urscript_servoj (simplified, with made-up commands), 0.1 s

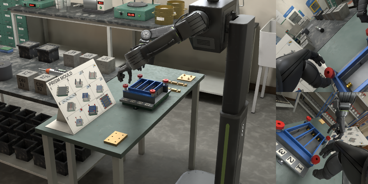R joints 53 33 -69 71 96 -63 -70, 525 -114 960, -1 0 -100, -6 100 0, 42, tips 13 12 105, 20 67 105, 5 67 105, -8 34 55, -18 33 50. L joints 55 34 -89 97 21 -63 76, 524 91 946, 0 0 -100, -100 7 0, 42, tips 12 -12 104, 20 -66 106, 6 -67 105, -8 -34 55, -17 -33 50. Torso joints 901. Base. Camera -555 1891 1815, 44 -80 -41, -88 -48 -1
right: servoj([0.9196, 0.5688, -1.1963, 1.2388, 1.6767, -1.1012, -1.2173])
right: rq_move(123)
right: set_thumb([0.013, 0.012, 0.105])
right: set_index([0.020, 0.067, 0.105])
right: set_middle([0.005, 0.067, 0.105])
right: set_ring([-0.008, 0.034, 0.055])
right: set_little([-0.018, 0.033, 0.050])
left: servoj([0.9650, 0.5926, -1.5493, 1.7011, 0.3727, -1.1031, 1.3347])
left: rq_move(122)
left: set_thumb([0.012, -0.012, 0.104])
left: set_index([0.020, -0.066, 0.106])
left: set_middle([0.006, -0.067, 0.105])
left: set_ring([-0.008, -0.034, 0.055])
left: set_little([-0.017, -0.033, 0.050])
set_torso([0.901])
set_base([0.000, 0.000, 0.0000])

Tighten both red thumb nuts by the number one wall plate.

right: servoj([0.9248, 0.4795, -1.2122, 1.1496, 1.6722, -1.1336, -1.3236])
right: set_index([0.020, 0.066, 0.105])
left: servoj([0.9649, 0.5927, -1.5494, 1.7022, 0.3724, -1.1034, 1.3351])
left: rq_move(123)
left: set_index([0.020, -0.066, 0.105])
left: set_middle([0.005, -0.066, 0.105])
left: set_ring([-0.008, -0.034, 0.056])
set_base([0.000, 0.000, -0.0006])
